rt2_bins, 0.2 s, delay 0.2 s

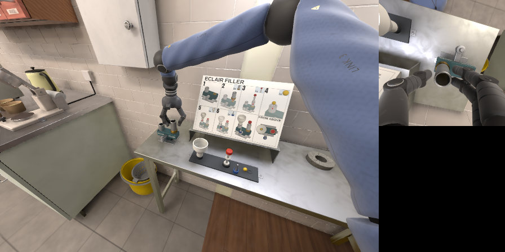R 783 176 138, 0 0 -100, 8 100 0, 44, tips 0 -34 177, 15 33 178, -15 32 178. Camera 145 8 563, 82 9 -57, 11 -99 0

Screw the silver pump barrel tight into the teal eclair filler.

0 129 128 128 128 128 211 182 128 128 128 128 128 128 128 128 128
